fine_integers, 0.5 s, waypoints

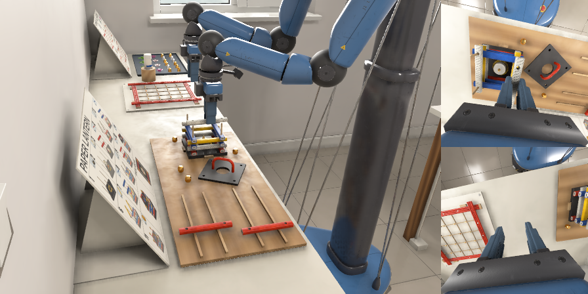R 451 -343 169, 1 0 -100, 0 100 0, 45. L 462 -25 137, 0 0 -100, -1 100 0, 15. Base. Camera 721 1027 611, -24 -85 -47, -97 25 3
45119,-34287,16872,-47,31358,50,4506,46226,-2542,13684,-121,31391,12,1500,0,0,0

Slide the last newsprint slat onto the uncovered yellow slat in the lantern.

45121,-34256,16895,-46,31359,48,4506,46131,-2571,11036,-118,31389,13,913,12,-13,-1
